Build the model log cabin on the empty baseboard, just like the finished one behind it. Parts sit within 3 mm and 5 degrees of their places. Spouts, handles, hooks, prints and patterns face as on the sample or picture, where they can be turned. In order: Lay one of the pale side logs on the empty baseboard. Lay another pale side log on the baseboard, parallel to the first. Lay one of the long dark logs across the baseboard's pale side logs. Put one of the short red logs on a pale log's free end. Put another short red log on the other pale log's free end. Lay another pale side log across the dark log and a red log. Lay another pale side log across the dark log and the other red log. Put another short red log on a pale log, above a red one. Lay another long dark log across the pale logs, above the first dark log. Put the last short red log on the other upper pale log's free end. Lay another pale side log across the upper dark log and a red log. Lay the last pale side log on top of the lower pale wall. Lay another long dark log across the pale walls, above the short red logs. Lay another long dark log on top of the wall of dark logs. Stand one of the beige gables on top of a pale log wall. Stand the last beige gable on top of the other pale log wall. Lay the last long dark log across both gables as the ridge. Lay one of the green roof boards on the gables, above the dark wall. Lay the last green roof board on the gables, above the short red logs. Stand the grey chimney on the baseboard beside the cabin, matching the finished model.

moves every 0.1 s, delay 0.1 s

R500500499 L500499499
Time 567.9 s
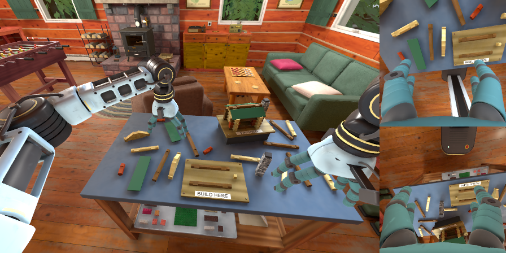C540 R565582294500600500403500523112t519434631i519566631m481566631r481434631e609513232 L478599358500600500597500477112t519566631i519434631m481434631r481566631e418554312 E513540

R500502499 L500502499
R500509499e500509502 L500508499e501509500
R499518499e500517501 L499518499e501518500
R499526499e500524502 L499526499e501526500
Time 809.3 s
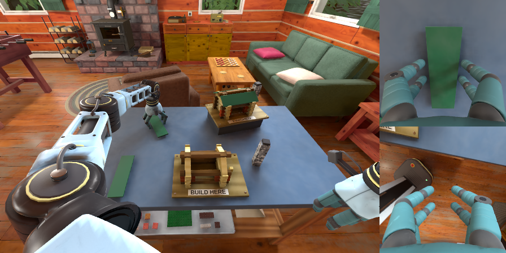C542 R582599282500600500598500520031t519476631i519524631m481524631r481476631e614560215 L452641412497600506589500546065t518541631i519460631m481459631r481541631e437569336 E540542

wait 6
Lt500494501i500505500m500505500r500495500
L500500498
Li500505500m500505500
Lt500495500i500505500m500505500r500495500
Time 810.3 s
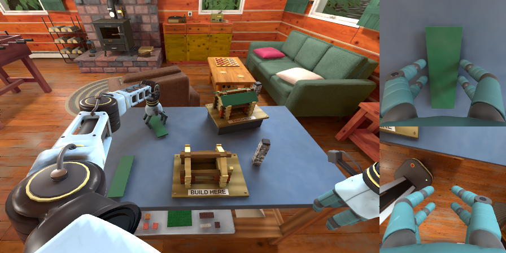C542 R582599282500600500598500520031t519476631i519524631m481524631r481476631e614560215 L452642412497600506589500546057t518536631i519463631m481463631r481537631e436569336 E540542

Lt500499500i500501500m500505500r500495500
Li500501500m500501500r500499500
Lt500496499i500507499m500506499r500494499
Lt500492498i500512498m500511498r500489498
L501498498t500490498i500515498m500515498r500486498
L501495498m500514498
L500488498
L500480498500499500500t500492499
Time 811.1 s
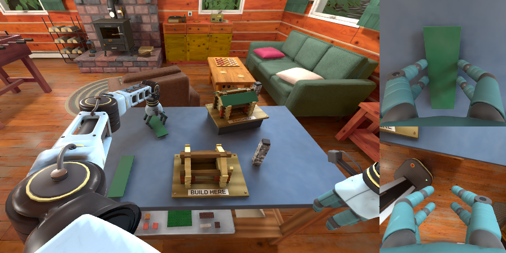C542 R582599282500600500598500520031t519476631i519524631m481524631r481476631e614560215 L452641412496600506589500546053t518534631i519465631m481465631r481535631e436568336 E540542

L502469496499498500500
L506460492498497500500
L516460481495492500500
L526465471491486500500r500486498
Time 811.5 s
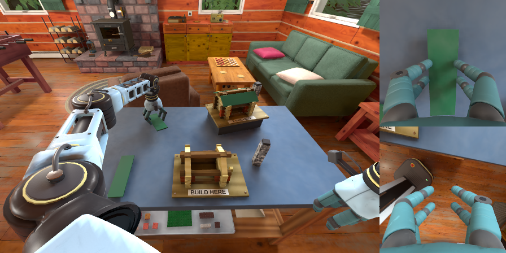C542 R582599282500600500598500520031t519476631i519524631m481524631r481476631e614560215 L453630411496600505587501549038t518528630i519473630m481466631r481535631e432564335 E540542

L533472464488482501500
L535476461487481501500
L535480460487481502500
L535481460487481503500
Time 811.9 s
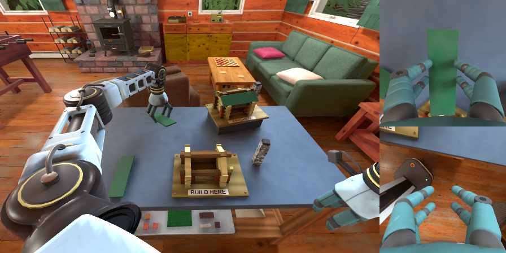C542 R582599282500600500598500520031t519476631i519524631m481524631r481476631e614560215 L465620398496600491575509566038t518528630i519473630m481466631r481535631e432562335 E540542

L535483460487481504500
L536483460487481504500e513497505
Re499503501 L536484461487481505500e514497505
L536484461487481506500e516498505
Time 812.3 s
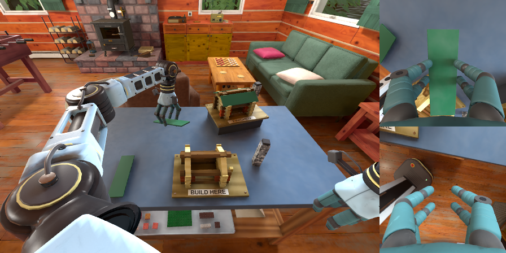C542 R582599282500600500598500520031t519476631i519524631m481524631r481476631e614560215 L477614384495597475557523579038t518528630i519473630m481466631r481535631e435561336 E540542

L536486460487481507500e516498505
L536486460487482507500e518501505
L535486460488482508500e519501506
L535487460488482508500e518501505
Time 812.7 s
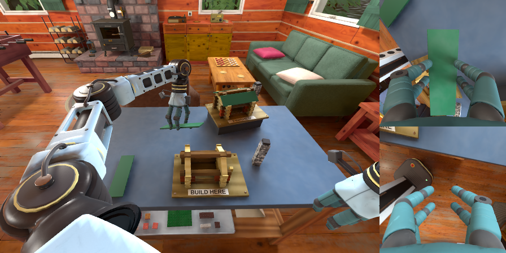C542 R582599282500600500598500520031t519476631i519524631m481524631r481476631e613561215 L490609371495592460535539585038t518528630i519473630m481466631r481535631e440560338 E540542

L535488460487483509500
L536489461487483510500
L533494463488484510500
L529500467490486509500
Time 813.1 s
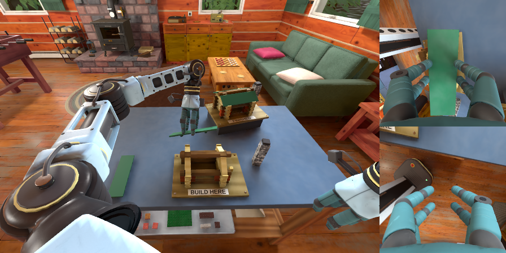C542 R582598282500600500598500520031t519476631i519524631m481524631r481476631e613561215 L502604357494584446512554583038t518528630i519473630m481466631r481535631e446561339 E540542

L520510476492491506500
L511516486495495503500
L504514494
hold
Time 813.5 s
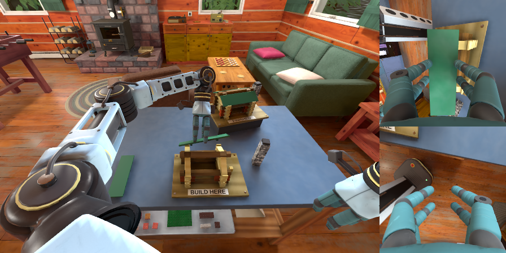C542 R582598282500600500598500520031t519476631i519524631m481524631r481476631e613561215 L509608349494579439499561579038t518528630i519473630m481466631r481535631e449563339 E540542

hold
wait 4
L500500499
hold
hold
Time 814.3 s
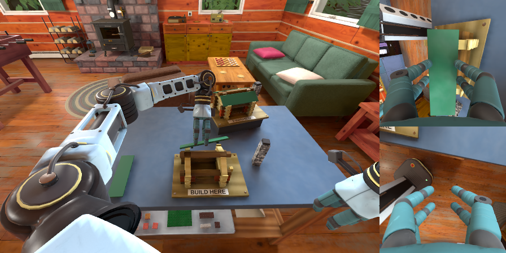C542 R582598282500600500598500520031t519476631i519524631m481524631r481476631e613561215 L509609349495579438499562579038t518528630i519473630m481466631r481535631e449564339 E540542

hold
L500500499500502504500
L501500499499503507500e518496502
L502499498498505511500e528492503
L504499498497506514500e534487501
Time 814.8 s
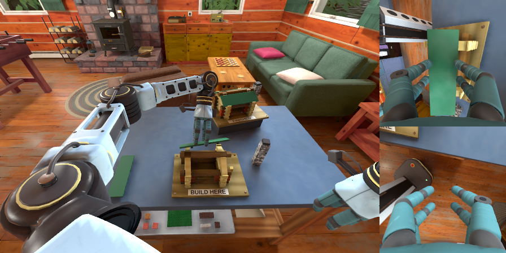C542 R582599282500600500598500520031t519476631i519524631m481524631r481476631e613561215 L509610349487577437497563578038t518528630i519473630m481466631r481535631e454563340 E540542

L503499498497507513500e534483500
Re500501500 L502499498498505510500e529483499
L500498499500503506500
hold
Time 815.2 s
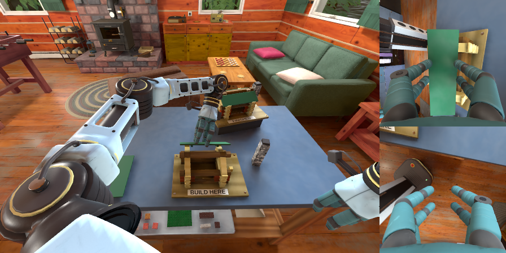C542 R582599282500600500598500520031t519476631i519524631m481524631r481476631e613561215 L510610349473572436493564576038t518528630i519473630m481466631r481535631e463558340 E540542

L499499499
hold
hold
L500501500505501496500
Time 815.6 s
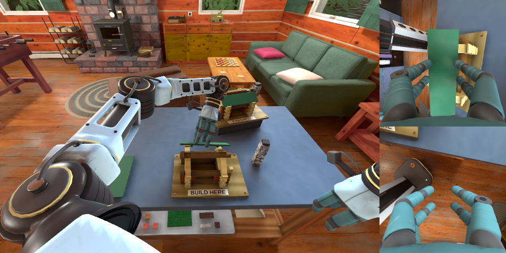C542 R582599282500600500598500520031t519476631i519524631m481524631r481476631e613562215 L510610349472572437493564577038t518528630i519473630m481466631r481535631e464557340 E540542

L499503501508502492500
L499506501508501492500i500505499
L499508500
L500510500
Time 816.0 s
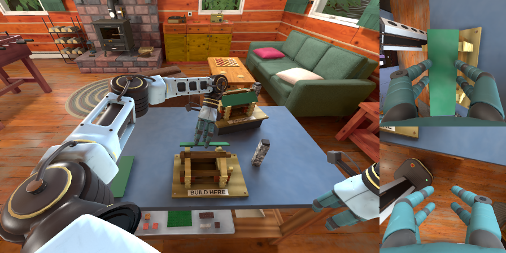C542 R582599282500600500598500520031t519476631i519524631m481524631r481476631e613562215 L510612350477579444499558582038t518528630i519473630m481466631r481535631e459557340 E540542

L500510499500500500500
L500509499
L499507499
L499505499
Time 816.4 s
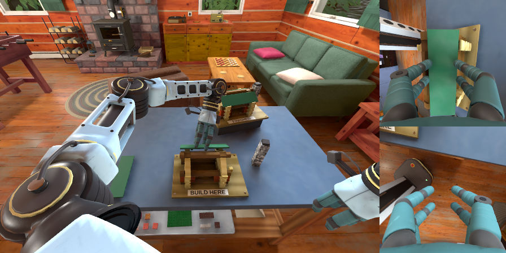C542 R582599282500600500598500520031t519476631i519524631m481524631r481476631e613562215 L510616350477579443499558581038t518528630i519473630m481466631r481535631e459558340 E540542

L499504498
hold
hold
L500500499
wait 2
Lt500499500i500503499m500507499r500493499
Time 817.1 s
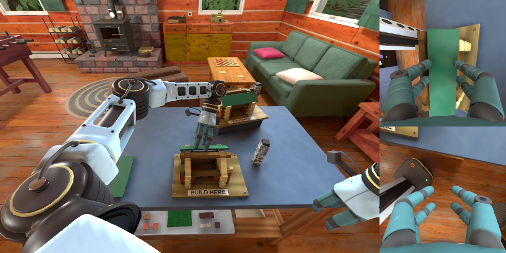C542 R582599282500600500598500520031t519476631i519524631m481524631r481476631e613562215 L510617350477579443499558581038t518527630i519473630m481466631r481535631e459559340 E540542

L500501499t500501500i500501500m500501500r500501500
Lt500502500i500498500m500498500r500502500
Lt500505500i500496500m500496500r500504500
Lt500511500i500487500m500490500r500509500
Lt500511501i500486501m500489500r500507500
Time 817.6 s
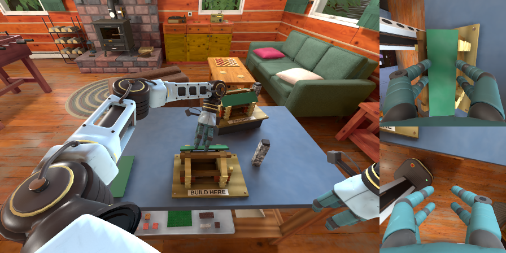C542 R582599282500600500598500520031t519476631i519524631m481524631r481476631e613562215 L510617350477579443499558581047t518532630i519469630m481462631r481539631e460559340 E540542

L499498498i500490501m500490500r500502500
L500495499t500504501m500493500
L501488503m500502500
L502482507m500505500
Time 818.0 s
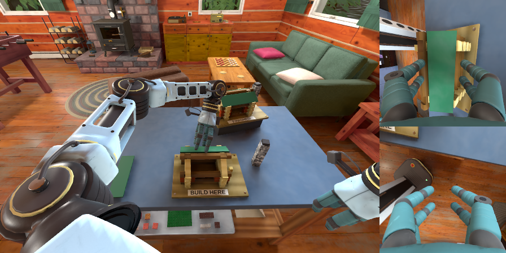C542 R582599282500600500598500520031t519476631i519524631m481524631r481476631e613562215 L510616351477579443499558582065t518541631i519459631m481453631r481542631e460558340 E540542

L498473506500502498500
L492469503501505496500m500504500
L479476498502509492500
L468487494502513489500
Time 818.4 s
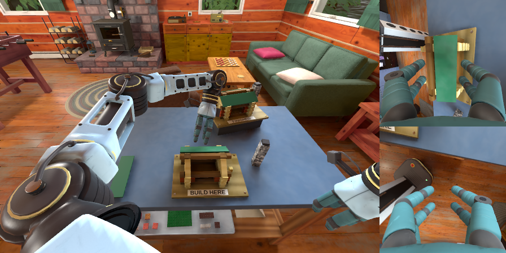C542 R582599282500600500598500520031t519476631i519524631m481524631r481476631e613562215 L507606352478581446506557582065t518541631i519459631m481458631r481541631e455554340 E540542

L461498492503516487500
L459503492503517486500
L459506492503518487500
L460507492503518487500
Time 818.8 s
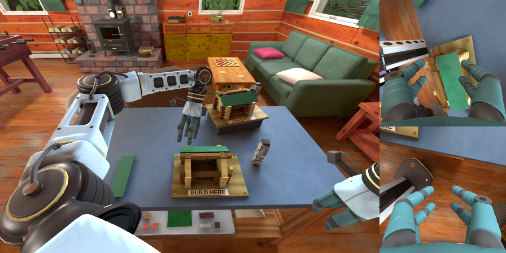C542 R582599282500600500598500520031t519476631i519524631m481524631r481476631e613562215 L494607350482587453532550581065t518541631i519459631m481459631r481541631e437555337 E540542

L460508492504518488500
L460508491504518488500
L459508491504519489500
L459509491504519489500
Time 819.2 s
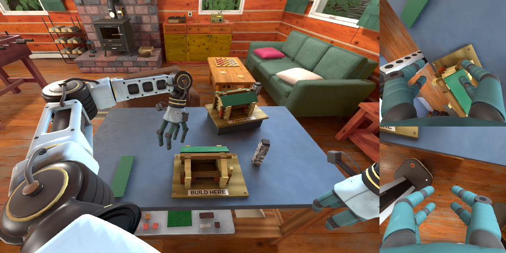C542 R582599283500600500598500520031t519476631i519524631m481524631r481476631e613562215 L479610348486591462557539573065t518541631i519459631m481459631r481541631e421556330 E540542

L460509492504519490500
L460510491505519490500
L460510491505519491500
L460510491505520491500e467509462
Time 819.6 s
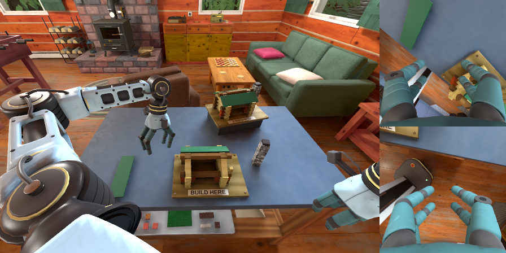C542 R582599283500600500598500520031t519476631i519524631m481524631r481476631e614562215 L464614345490595471577526559065t518541631i519459631m481459631r481541631e407558318 E540542

L460510491506520491500e470510460
L460510492506520492500e472511458
L460511492506520493500e476508458
L460512491506520493500e479509455
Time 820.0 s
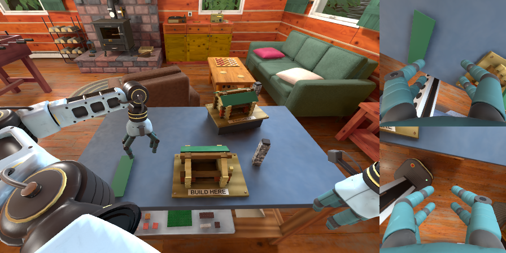C542 R582599283500600500598500520031t519476631i519524631m481524631r481476631e614561215 L450618343494598480591513539065t518541631i519459631m481459631r481541631e396561303 E540542

L460513491507520493500
L461513491507520494500
L463516491507519495500
L467518493506517496500
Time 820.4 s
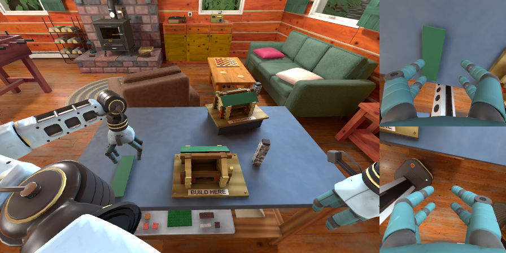C542 R582599283500600500598500520031t519476631i519524631m481524631r481476631e614562216 L436623341499599489599503516065t518541631i519459631m481459631r481541631e390564286 E540542

L477520495504512497500
L487520497503507499500
L495515498
Le500504498
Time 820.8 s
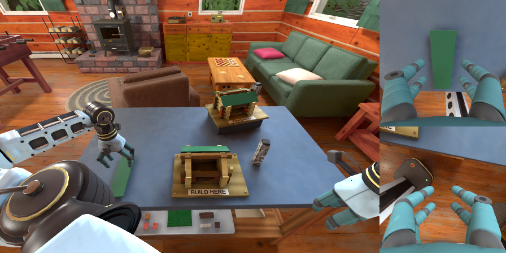C542 R582599283500600500598500520031t519476631i519524631m481524631r481476631e614562216 L430630340500600493600500505065t518541631i519459631m481459631r481541631e389564279 E540542

L500501498500500500500
hold
hold
L501509500
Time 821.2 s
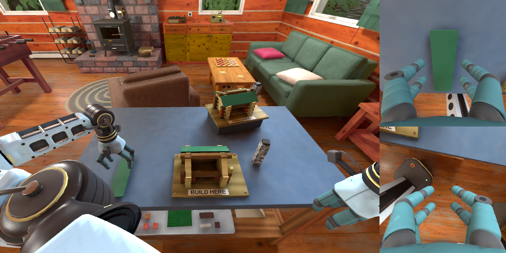C542 R582599283500600500598500520031t519476631i519524631m481524631r481476631e614562216 L430631339500600493600500504065t518541631i519459631m481459631r481541631e389565279 E540542

L501518501
L501523500
L501521499
L500517499
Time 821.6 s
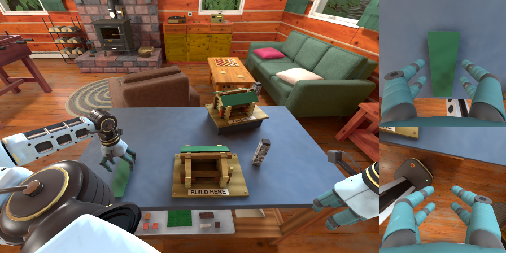C542 R582599283500600500598500520031t519476631i519524631m481524631r481476631e614562215 L430638340500600493600500504065t518541631i519459631m481459631r481541631e390564281 E540542

L500512499
hold
L500502499
hold
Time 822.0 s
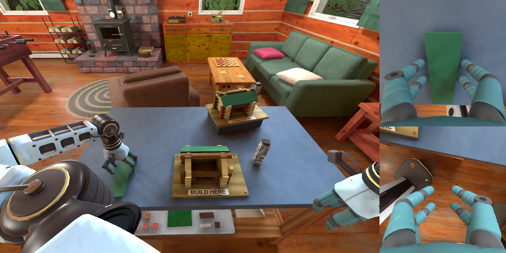C542 R582599283500600500598500520031t519476631i519524631m481524631r481476631e614562215 L430641340500600493600500505065t518541631i519459631m481459631r481541631e390564282 E540542

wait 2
Lt500495500i500505500m500506500r500495500
L501500499
Lt500495500i500505500r500495500
L500500499t500495500i500505500m500505500r500495500
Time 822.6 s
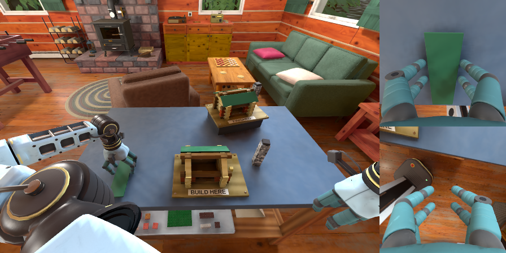C542 R582599283500600500598500520031t519476631i519524631m481524631r481476631e614562216 L430642340500600493600500505058t518537631i519463631m481463631r481538631e390564283 E540542

Lt500495500i500505500m500505500r500495500
Lt500501500i500500499m500500501r500499500
Lt500497499i500505499m500505499r500495499
Lt500493499i500511499m500511499r500490499
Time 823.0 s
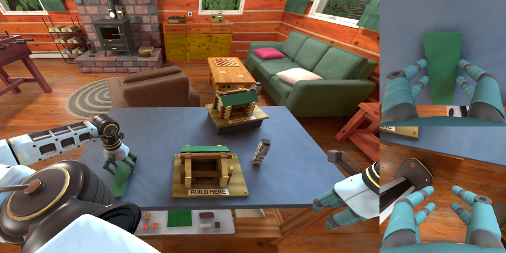C542 R582599283500600500598500520031t519476631i519524631m481524631r481476631e614562216 L430642340500600493600500505055t518535631i519464631m481464631r481535631e390564282 E540542

Lt500490499i500515498m500515498r500486498
L500496499t500491499
L500489499e500503497
L501480498e499501494
L502468499501501500500e499500493
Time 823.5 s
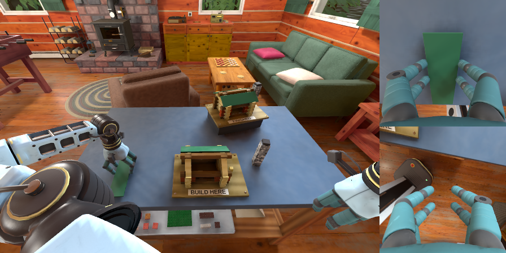C542 R582599283500600500598500520031t519476631i519524631m481524631r481476631e614562215 L430640340500600493600500505053t518534631i519465631m481466631r481535631e390565281 E540542

L506459500501503500500e499498496
L519457504504509500500e501501505
L532461507507515500500
L541468510509519501500
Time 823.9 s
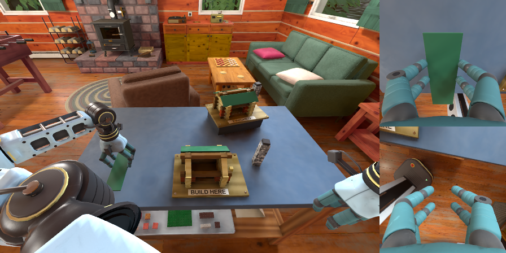C542 R582599283500600500598500520031t519476631i519524631m481524631r481476631e614561216 L434626341500600496600500498053t518534631i519465631m481466631r481535631e390564282 E540542

L545474510509521502500
L545478509509521502500
L545480507509521502500
L544481504509521503500e511498534
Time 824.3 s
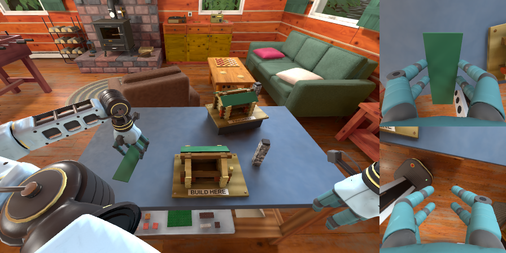C542 R582599283500600500598500520031t519476631i519524631m481524631r481476631e614562215 L450617345498600508596504473053t518534631i519465631m481466631r481535631e392563293 E540542

L544481501509521504500
L543480499509520504500
L543481497509520504500
L542481495509520505500
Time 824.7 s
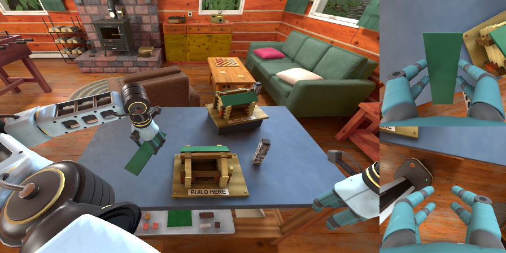C542 R582599283500600500598500520031t519476631i519524631m481524631r481476631e614561215 L465610346496598520586513450053t518534631i519465631m481466631r481535631e398561307 E540542

L542481493509520506500
L541481491509520507500
L541481489509520507500
L541481487509520508500
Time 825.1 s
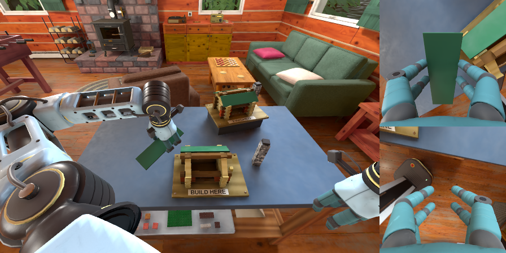C542 R582599283500600500598500520031t519476631i519524631m481524631r481476631e614561215 L480603345495595532569526432053t518534631i519465631m481466631r481535631e409557321 E540542

L541481486509520508500
L540481484508519509500e548484532
L540481482508519509500e553480527
L539481479508518510500
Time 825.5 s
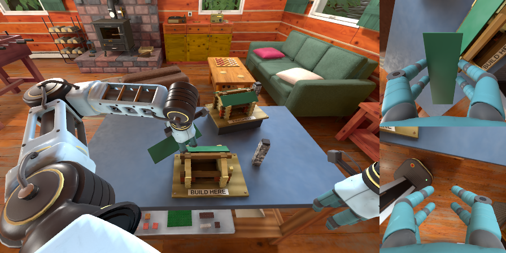C542 R582599283500600500598500520031t519476631i519524631m481524631r481476631e613562215 L495596340494590543547541422053t518534631i519465631m481466631r481535631e426552333 E540542

L539482476508518511500e561475518
L539483473508518512500e562469512
L538489472508518512500e563463503
L535504473508516511500e562466496
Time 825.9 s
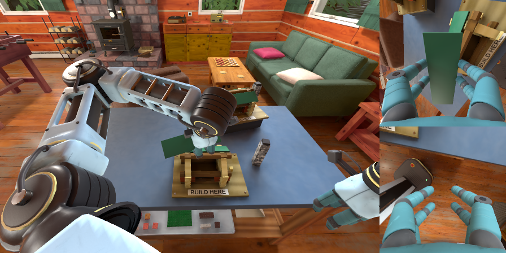C542 R582599283500600500598500520031t519476631i519524631m481524631r481476631e613561215 L509590332492584554522554419053t518534631i519465631m481466631r481535631e449541337 E540542

L530521476507514510500e558472492
L520537484504509507500e546479490
L509545492502505503500e533490492
L502542498500502501500e520501497
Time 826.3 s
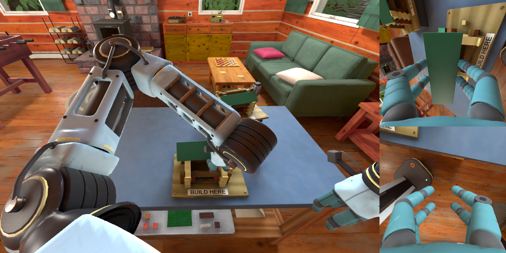C542 R582599283500600500598500520031t519476631i519524631m481524631r481476631e613561216 L519598325491578562503562422053t518534631i519465631m481466631r481535631e467532335 E540542

L499533499
L498520499
hold
hold
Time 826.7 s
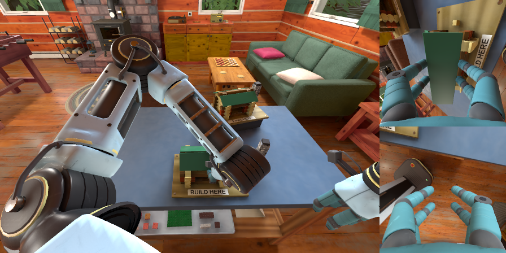C542 R582599283500600500598500520031t519476631i519524631m481524631r481476631e613561215 L520609325491578562501562421053t518534631i519465631m481466631r481535631e470534335 E540542

hold
L499504500
L499510500
L499513500501500501500
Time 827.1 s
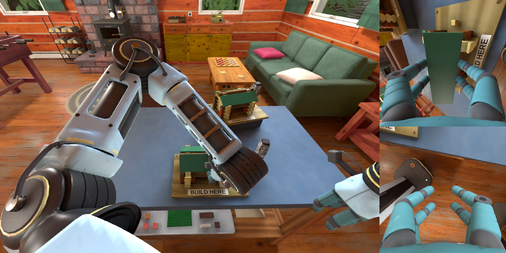C542 R582599283500600500598500520031t519476631i519524631m481524631r481476631e613561215 L519611325491579561501562421053t518534631i519465631m481466631r481535631e471535335 E540542

L499514500
L499512499
L499510499
L499507499
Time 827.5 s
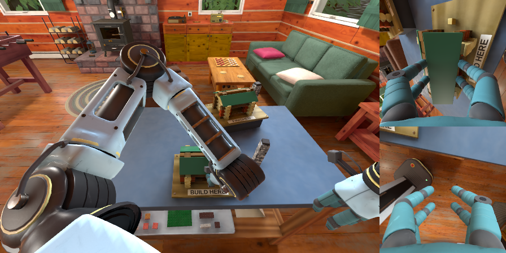C542 R582599283500600500598500520031t519476631i519524631m481524631r481476631e613561215 L519616325491578562501562422053t518534631i519465631m481466631r481535631e473538335 E540542

L499505499
hold
hold
hold
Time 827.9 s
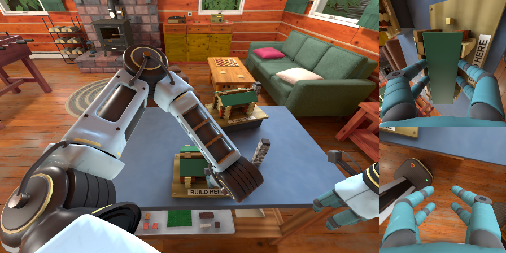C542 R582599283500600500598500520031t519476631i519524631m481524631r481476631e613561215 L519617325491578562501562422053t518534631i519465631m481466631r481535631e474538335 E540542

L499500500
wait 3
Lt500496499i500507499m500507499r500493499
L500501500t500501500i500501500m500501500r500501500
Lt500502500i500498500m500498500r500502500
Lt500504500i500496500m500496500r500504500
Lt500505500i500494500m500494500r500505500
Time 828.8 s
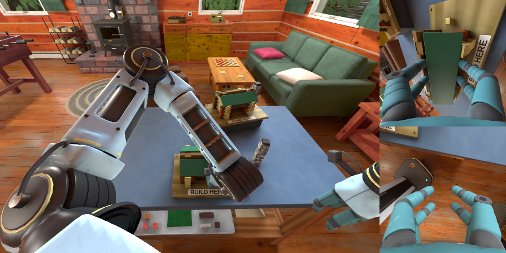C542 R582599283500600500598500520031t519476631i519524631m481524631r481476631e613561216 L519617325491578562501562422057t518537631i519464631m481463631r481537631e474539335 E540542

Lt500505500i500494500r500505500
L499498499t500503500i500494500m500497500r500503500
L499495498t500501500r500501500
L499489494i500499500
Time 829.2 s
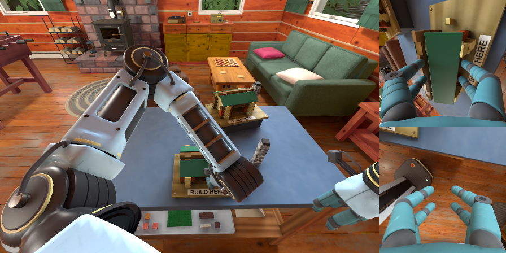C542 R582599283500600500598500520031t519476631i519524631m481524631r481476631e613561215 L519617325491578562501562422068t518541631i519458631m481459631r481541631e473538335 E540542

L501482491i500501500
L506472493498499498500
L513466499496497497500
L524468509491494494500
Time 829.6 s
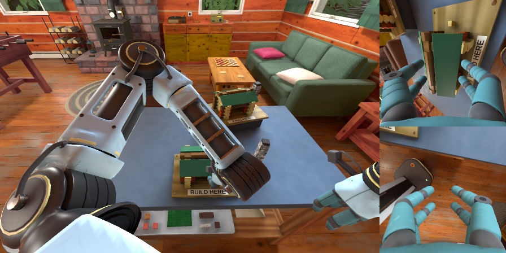C542 R582599283500600500598500520031t519476631i519524631m481524631r481476631e613561215 L522608323492579560503561420067t518541631i519458631m481459631r481541631e472535334 E540542

L535475518487491492500
L542482523485489491500
L545486525485488491500
L545489524485488491500
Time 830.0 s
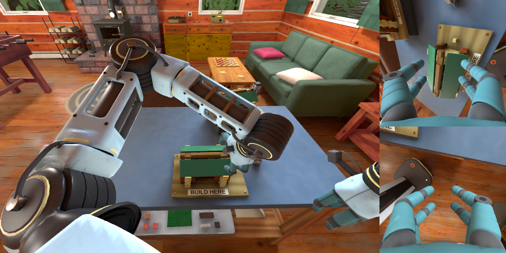C542 R582599283500600500598500520031t519476631i519524631m481524631r481476631e613561215 L536601330493589544519545413067t518541631i519458631m481459631r481541631e471535335 E540542

L545491524484488492500
L545492524484487492500
L544493525484487493500
L545494525485487493500
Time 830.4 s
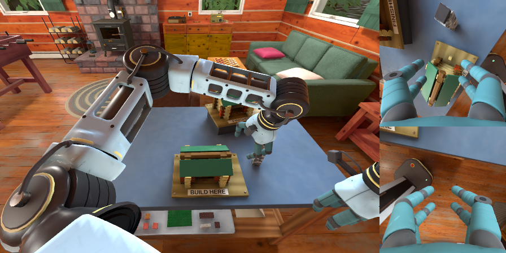C542 R582599283500600500598500520031t519476631i519524631m481524631r481476631e613561215 L552598338495597524536524410067t518541631i519458631m481459631r481541631e479539334 E540542

L544495525485487494500
L542498523486487495500
L537502520487489496500
L526510513491492497500
